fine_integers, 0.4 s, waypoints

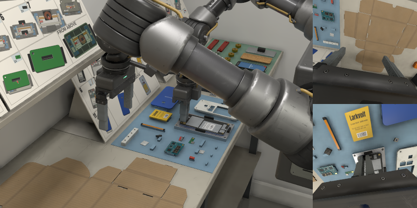R 496 -214 31, 0 0 -100, 3 -100 0, 6. L 538 147 215, 0 0 -100, 0 100 0, 110. Base. Camera 17 1048 823, 36 -79 -49, -90 -43 4
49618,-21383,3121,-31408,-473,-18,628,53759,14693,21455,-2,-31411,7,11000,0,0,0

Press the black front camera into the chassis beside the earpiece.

49595,-21389,2945,-31401,-458,-20,2127,53758,14689,21457,-2,-31412,3,11000,0,0,1
